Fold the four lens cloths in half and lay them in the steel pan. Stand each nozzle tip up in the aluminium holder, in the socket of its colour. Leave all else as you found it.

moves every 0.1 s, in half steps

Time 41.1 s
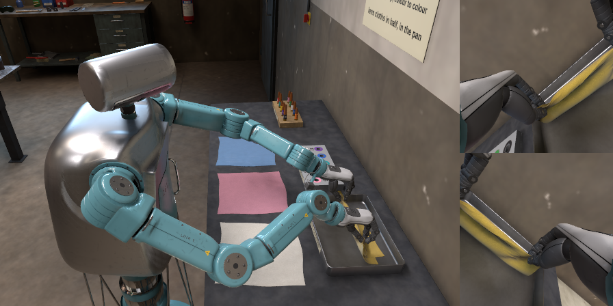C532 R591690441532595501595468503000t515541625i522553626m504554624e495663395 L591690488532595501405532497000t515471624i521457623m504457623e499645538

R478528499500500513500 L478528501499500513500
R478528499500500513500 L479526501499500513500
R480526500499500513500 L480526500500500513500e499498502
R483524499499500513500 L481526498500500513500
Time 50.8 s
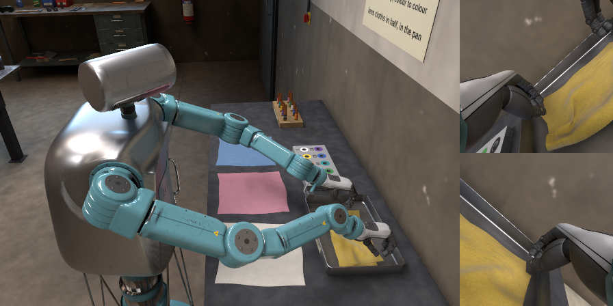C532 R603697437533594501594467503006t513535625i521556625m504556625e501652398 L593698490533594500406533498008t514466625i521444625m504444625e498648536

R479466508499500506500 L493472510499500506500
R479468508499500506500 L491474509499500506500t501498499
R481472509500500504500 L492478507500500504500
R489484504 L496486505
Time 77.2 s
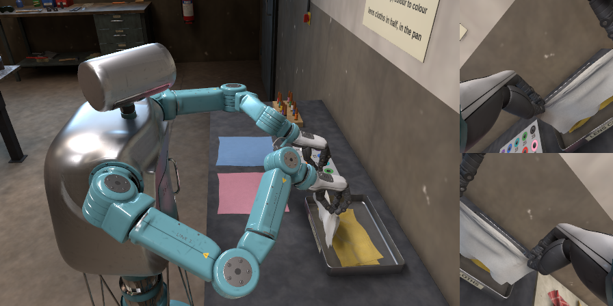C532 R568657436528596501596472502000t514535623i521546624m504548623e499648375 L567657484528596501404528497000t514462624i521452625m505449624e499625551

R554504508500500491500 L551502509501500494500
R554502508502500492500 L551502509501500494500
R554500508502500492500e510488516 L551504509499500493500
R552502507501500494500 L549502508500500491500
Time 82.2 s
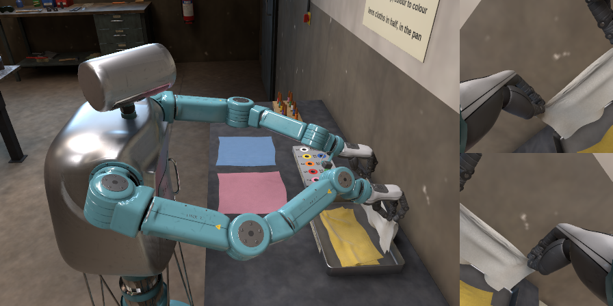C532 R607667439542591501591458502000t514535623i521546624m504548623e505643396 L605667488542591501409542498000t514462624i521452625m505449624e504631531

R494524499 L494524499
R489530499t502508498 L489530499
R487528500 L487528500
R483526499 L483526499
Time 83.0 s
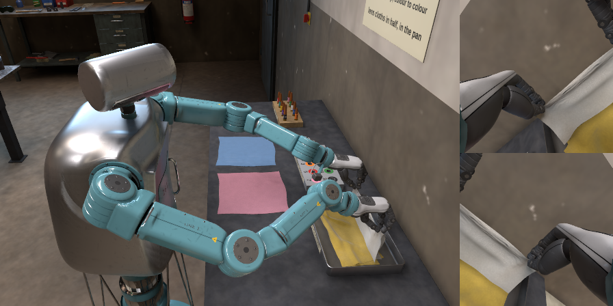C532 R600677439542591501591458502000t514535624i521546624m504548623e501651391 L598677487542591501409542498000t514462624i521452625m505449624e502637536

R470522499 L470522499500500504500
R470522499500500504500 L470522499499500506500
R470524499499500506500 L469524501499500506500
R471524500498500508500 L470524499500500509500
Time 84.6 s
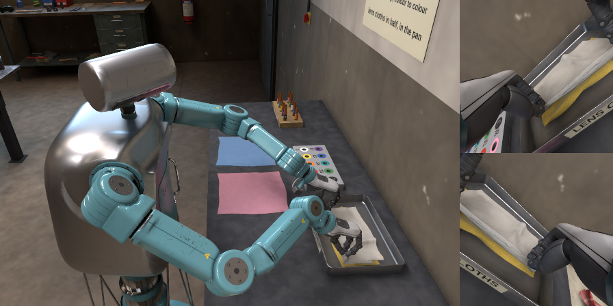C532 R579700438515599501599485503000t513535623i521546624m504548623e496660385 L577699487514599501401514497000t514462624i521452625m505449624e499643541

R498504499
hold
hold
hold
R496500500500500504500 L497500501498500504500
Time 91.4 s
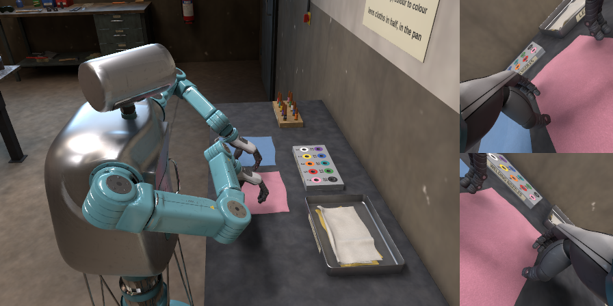C532 R513698498500600499600500503049t515515625i521578625m504579626e495656425 L511697547500600500400500497048t515485624i521422625m504421625e438624596

R498514499502500501500 L500516500
R498520499 L500520500
R498522499 L500520500
R498522499 L498520499
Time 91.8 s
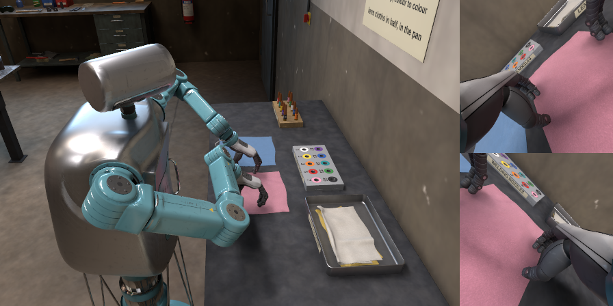C532 R512702498500600500600500503049t515515625i521578625m504579626e494658424 L511702547500600500400500497048t515485624i521422625m504421625e439626595

R498520499 L499520497
R498520499 L499520497498502499500
R498518499 L500518500
R500510500
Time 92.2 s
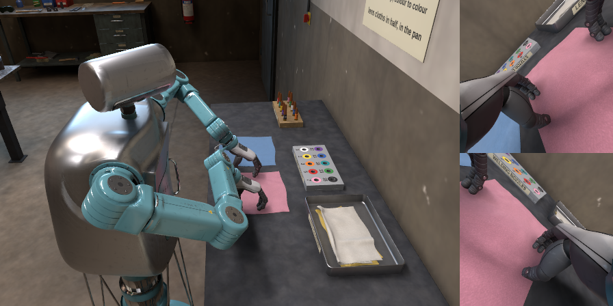C532 R512705498500600500600500503049t515515625i521578625m504579625e493660424 L511705546500600500400500498048t515485624i521422625m504422625e440627595

R500504500 L500504500
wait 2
Rt500505500i500497500m500497500 Lt500496500i500503500m500502500
Rt500507500i500495500m500495500 Lt500494500i500505500m500504500
hold
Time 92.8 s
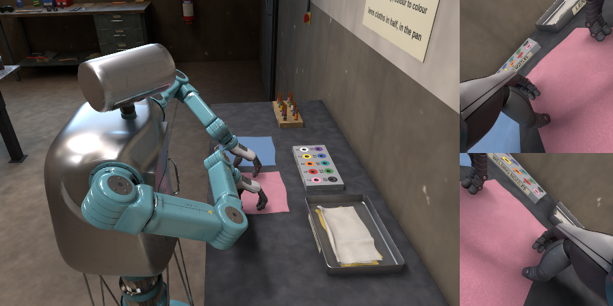C532 R512705498500600500600500503046t515516625i521576625m504578625e493660424 L511705546501600500400501498045t515482624i521423625m504423625e440627595

Ri500495500m500495500 Lt500495500i500505500m500504500
Rt500506500i500495500m500495500 Li500506500m500504500
Ri500495500m500495500 Lt500496500m500504500
Rt500506500i500495500m500494500 Lt500496500i500501499m500504500
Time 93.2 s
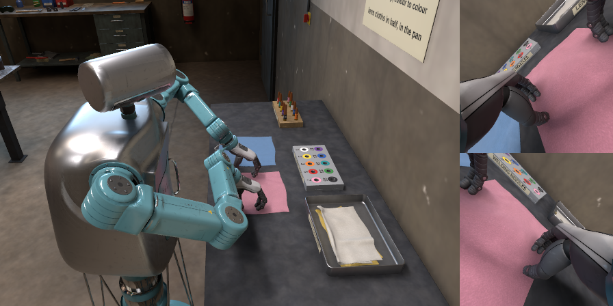C532 R512705498500600500600500503038t515520625i521570625m504574626e493660424 L511705546501600500400501498038t515479624i521425626m504428625e440627595

Rt500507499i500495500m500494500 Lt500496500m500504500
Rt500508499i500495500m500494499 Lt500496500m500504500
Rt500507499i500495500m500498499 Lt500496500i500499500m500504500
Ri500495500 Lt500496500m500505500
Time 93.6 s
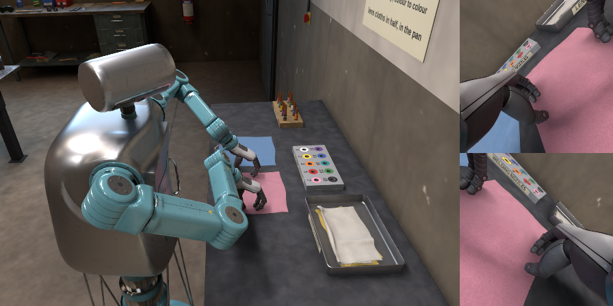C532 R512705498500600500600500503027t515526624i521564626m504571625e493660424 L511705546500600500400500498033t515476625i521425625m504431625e440627595

Rt500504500i500495500 Lt500495500m500505500
Rt500504500i500493499 Lt500495500m500505500
Rt500504500i500498499 Lt500495500m500501500
Rt500504500 Lt500494500
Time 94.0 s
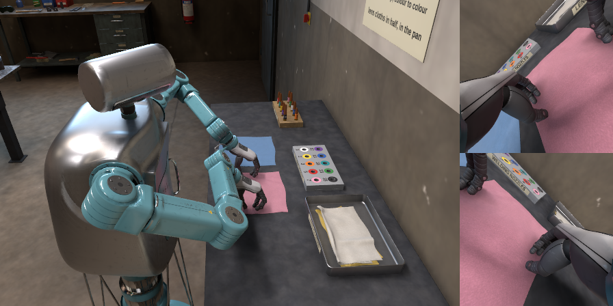C532 R512705498501600500600499503021t515531624i521562626m504570625e493660423 L511705546500600500400500498029t515473625i521424625m504434626e440627595

Rt500504500 Lt500494499
Rt500504500 Lt500493499
Rt500504500 Lt500493499
Rt500505500
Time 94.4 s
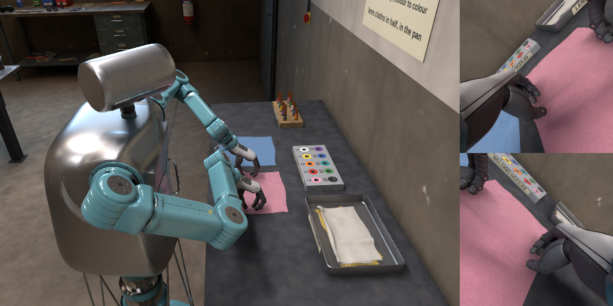C532 R512705498500600500600500503018t515533625i521562625m504571625e493660424 L511705546500600500400500498024t515467624i521424625m504433625e440627595

Lt500496500
R503504499500500500500t500506499
Rt501505498i500498500m500499500 Lt500496500
Rt501509497i500495499m500497500 Lt500495500
Rt501512496i499493498m501496499
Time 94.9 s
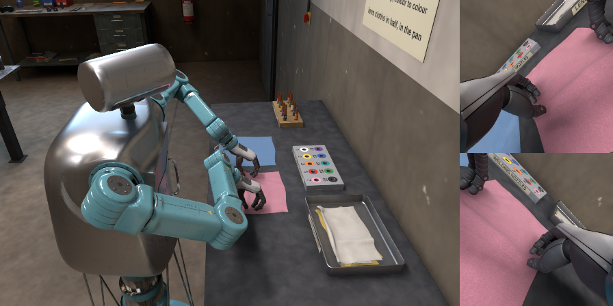C532 R512705498500600501600500503012t515538624i521560625m504570625e493660423 L510705546500600500400500498021t515464625i521424625m504432626e440627595

Rt501509497 Lt500494499
Lt500493499
Lt500491499
hold
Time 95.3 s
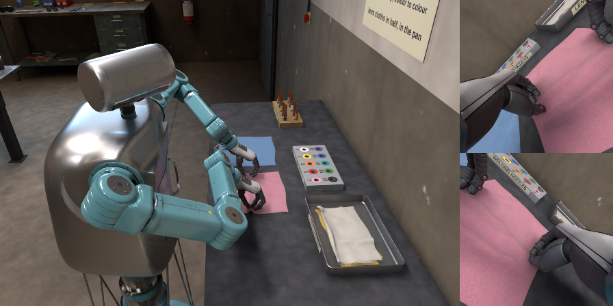C532 R512706498500600501600500503003t516543622i520557624m505567624e493660423 L510705546500600499400500498019t515462626i521424625m504433626e440627595

Lt500491499
hold
Lt501493497i500502500m500502499
Lt501487496i500507500m500505499
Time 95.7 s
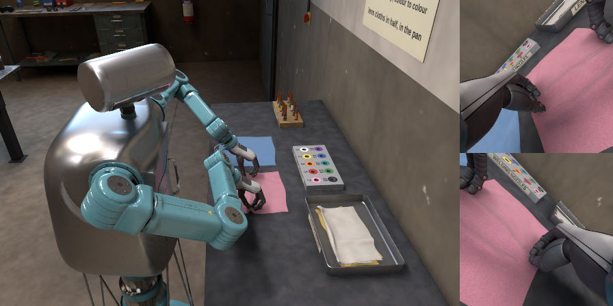C532 R512706498500600501600500503003t516544622i520557624m505567624e493660423 L510705546500600499400500498017t515461626i521424625m504433625e440627595

Lt501483494i500509499m500506499
Lm500505499
hold
hold
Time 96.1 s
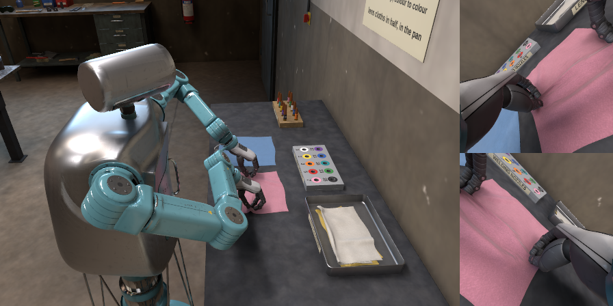C532 R512706498500600501600500503003t516544622i520557624m505567624e493660423 L510705546500600500400500498000t516450623i521431624m504438625e440627595

hold
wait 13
R502498501 L502500501
R502496501 L502496501
R500494500 L502492501
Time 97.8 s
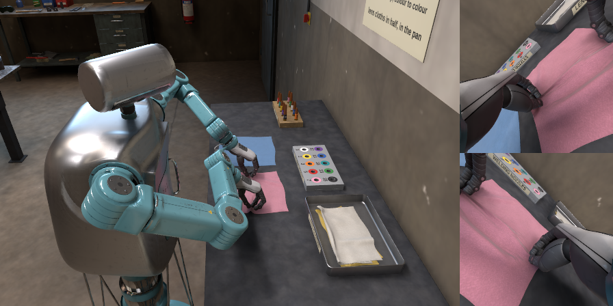C532 R512705498500600500600500503003t516544622i520557624m505567624e493660423 L510705546500600500400500498000t516449622i521432624m504437625e440627595

R500492500 L500492500
R500490500 L500492500t500497499
R500490500 L500490500
R500490500 L500490500
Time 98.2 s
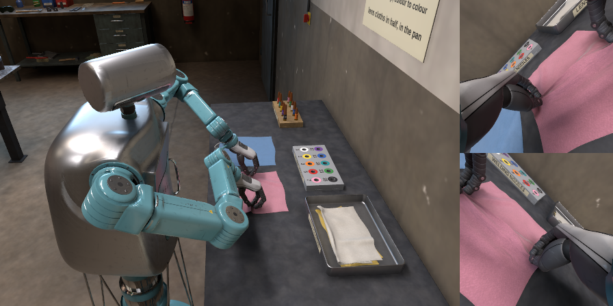C532 R512703498500600500600500503002t516545622i520556624m505567624e493659423 L511703546500600500400500498000t516447622i521432624m504438625e440626595

R500490500 L500490500
R500490500 L500490500
R500490500t499493503i501503502m499500501 L500490500
R500490500t499496503i501500502m499498501 L500490500
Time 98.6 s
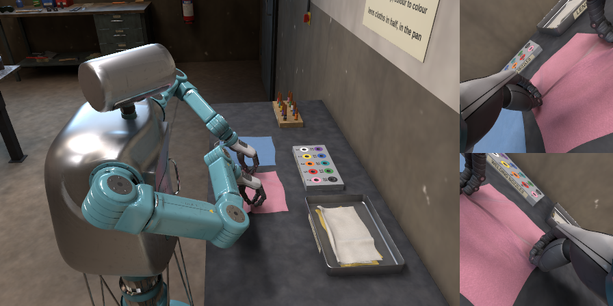C532 R512701498500600501600500503003t516544622i521557624m504567624e494658424 L510701546500600500400500498000t516447622i521432624m504438625e439625595

R500492500i501499501m500497501 L500490500
R500492500t500502501i500495500m500496501 L500492500
R499492502t500503500i500494500m500495500 L500494500
Ri500495500m500495500 L500496500
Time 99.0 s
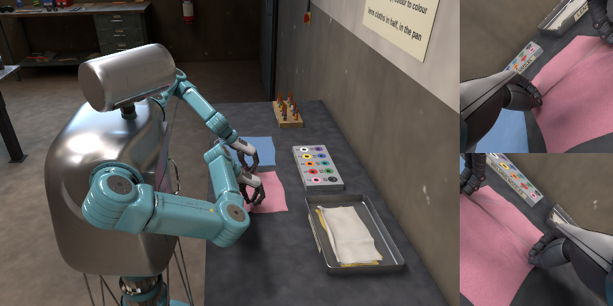C532 R512699498500600500600500503002t515542625i521554626m504563626e494658424 L510699546500600500400500498000t516447622i521432624m504438625e438625596

Rm500494500
Rm500495500
Rt501494500i500505500m500498500
R501502503t501489500i500511500m500506500
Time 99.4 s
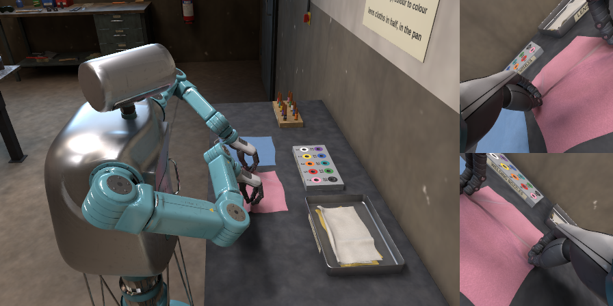C532 R512699498500600500600500503000t515541625i522553626m504557625e494658424 L510699546500600500400500498000t516447622i521432624m504438625e438625596

Rt501486500i500515500m500512500
R503504504t500482500i499517500m500516500
R503504504t500484500i499516500m500514500
R503504504m500510500
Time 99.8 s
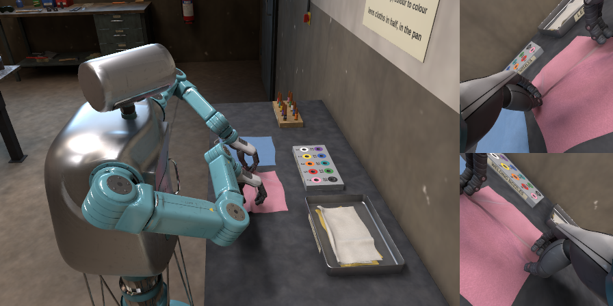C532 R512700499500600500600500503035t515522625i521572626m504572625e494658425 L510699546500600500400500498000t516447622i521432624m504438625e438625596

hold
R501502503498500499500
R500500500
hold
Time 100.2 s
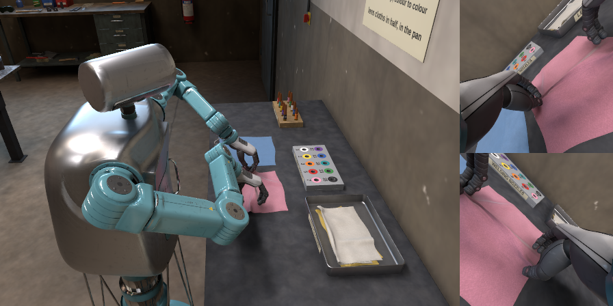C532 R513700499500600500600500503046t515517625i521577626m504578625e494658425 L510699546500600500400500498000t516447622i521432624m504438625e438625596

R500500500
R500502500
R500508500
R500516500
R500518500
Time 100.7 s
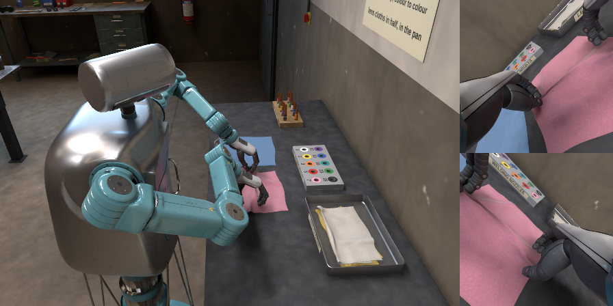C532 R513702499500600500600500503046t515517625i521577626m504578625e493658425 L510699546500600500400500498000t516447622i521432624m504438625e438625596

R500518500
R500518500
R500514500
R500508500
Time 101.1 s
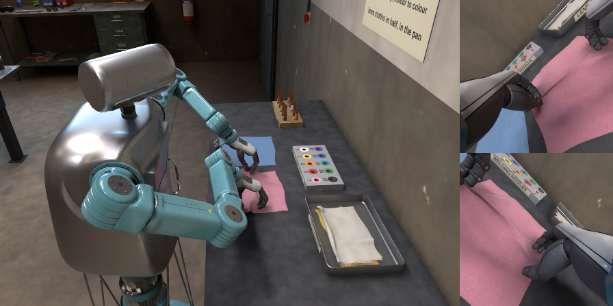C532 R513705499500600500600500503046t515517625i521577626m504577625e492660425 L510699546500600500400500498000t516447622i521432624m504438625e438625596

hold
hold
Rt500506500i501494500m500496500
Rt500508500m500495500
Ri500493500m500495500
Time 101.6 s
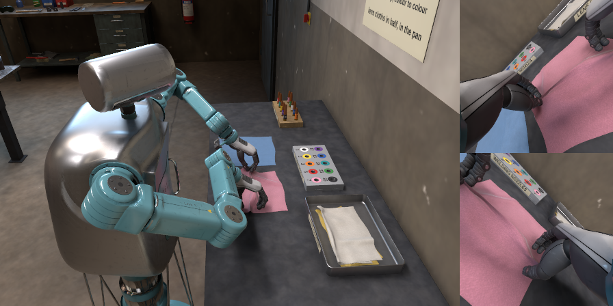C532 R513705499500600500600500503041t515519625i521574626m504574625e492660425 L510699546500600500400500498000t516447622i521432624m504438625e438625596

Rt500507499i500492499m500495500
Rt500507499i500492499m500495500
Rt500507499i500493499m500495500
Ri500495500m500495500
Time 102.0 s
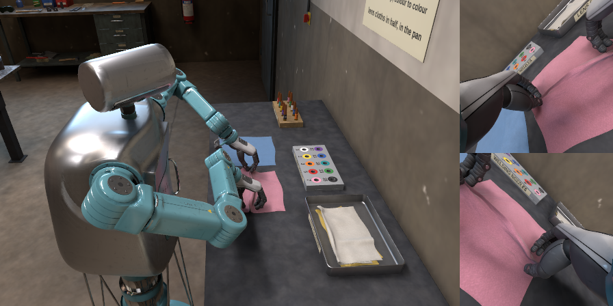C532 R512705499500600500600500503028t515524625i521566625m504569625e492660425 L510699546500600500400500498000t516447622i521432624m504438625e438625596

Rt500505500i500495500m500495500
Rt500505500i500496500m500495500
Rt500505500i500495500m500494500
Rt500506500i500495500m500494500
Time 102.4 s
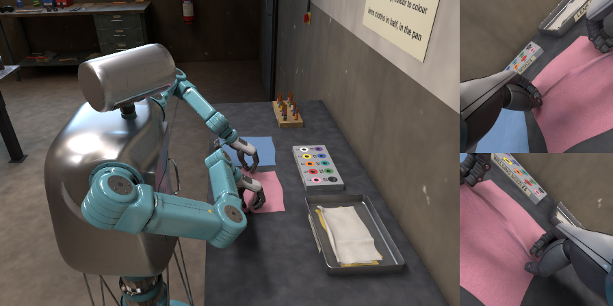C532 R512705499500600500600500503020t515527625i521560625m504563626e492660425 L510699546500600500400500498000t516447622i521432624m504438625e438625596

Rt500507499i500495500m500494499
Rt500503499i500495500m500494499
Ri500495500m500494500
Ri500494500
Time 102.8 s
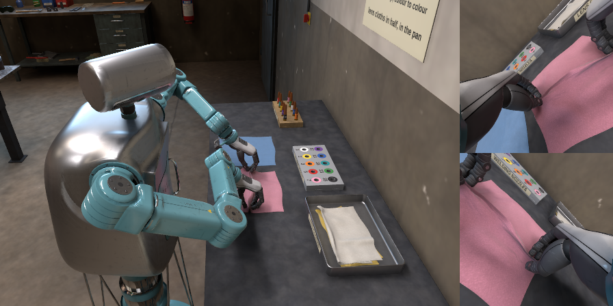C532 R513705499500600500600500503012t515529625i521555626m504556625e492660425 L510699546500600500400500498000t516447622i521432624m504438625e438625596

Ri500494499m500495500
Ri500493498m500494500
hold
Rm500494500
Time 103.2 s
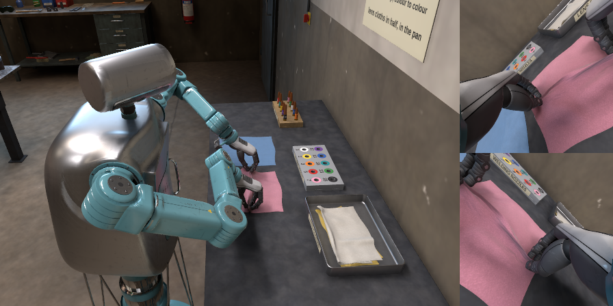C532 R513705499500600500600500503005t515530624i522548625m504551626e492660425 L510699546500600500400500498000t516447622i521432624m504438625e438625596

Rt501505499i499499500m500499499
Rt501509498i499497499m500498498
Rt501512497i499495498m501497497
hold
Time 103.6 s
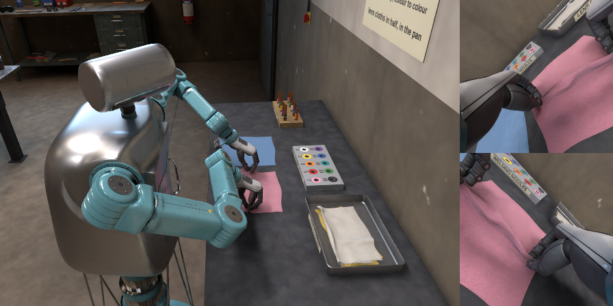C532 R513706499500600500600500503000t515533624i521547625m504549625e492660425 L510699546500600500400500498000t516447622i521432624m504438625e438625596

Ri499494498
hold
hold
Rt501510498
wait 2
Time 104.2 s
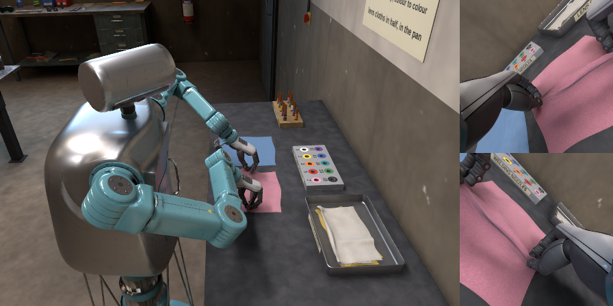C532 R513705499500600500600500503000t515534624i521548625m505548624e492660425 L510699546500600500400500498000t516447622i521432624m504438625e438625596

Rt501510497i500493497m500497499
hold
Rt501510497
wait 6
R502492501 L500494500
R502482501 L502488501
R502474501 L502484501
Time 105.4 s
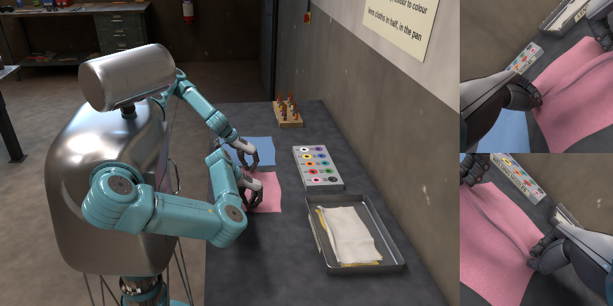C532 R513704499500600500600500503000t515535624i522548625m505548624e493659425 L511698546500600500400500498000t516447622i521432624m504438625e438624596

R503472499 L500484500501498498500
R504470500e511482501 L500482500
R504470500e517472501 L502482501501500498500
R506470501501500498500e519466502 L502482501
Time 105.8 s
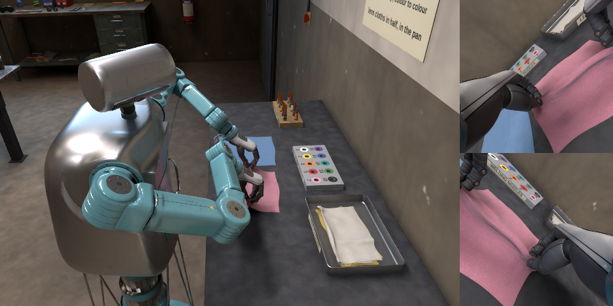C532 R514697499500600500600500503000t515535624i522548625m505547624e495655425 L511694546501600500400501497000t516447622i521432624m504438625e437623596

R508472502e514472502 L502482501499500497500
R508472502499500497500e513476501 L501482498
R506474501499500497500e512476503 L501484498
R509476500e513474501 L502486501501500498500
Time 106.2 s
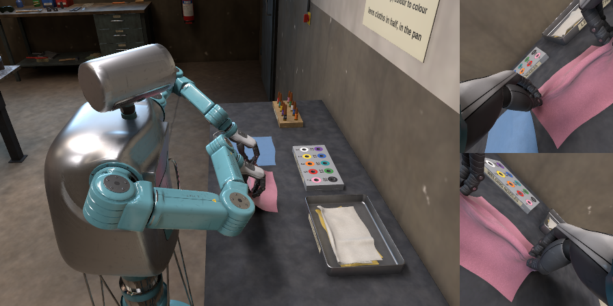C532 R515691499502600500600498503000t515535624i522548625m505547624e498650426 L511690546502600500400502497000t516447622i521432624m504438625e436622596

R509478500501500498500e511476501 L502486501
R504488500e506486501
hold
R500500500
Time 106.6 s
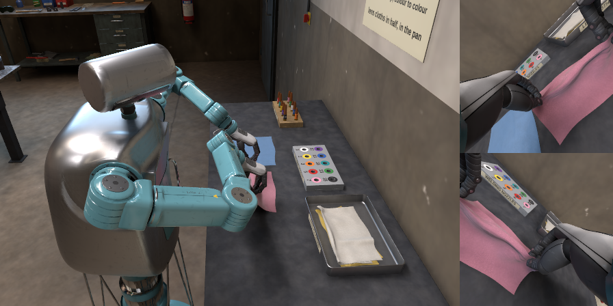C532 R516689499503600500600497503000t515535624i522548625m505547624e499646426 L511689546503600500400503497000t516447622i521432624m504438625e435622596

hold
R501496498 L500498500
R508484497499500497500e508480497 L508484497499500497500
R518470495500500496500e515462496 L518468495500500496500
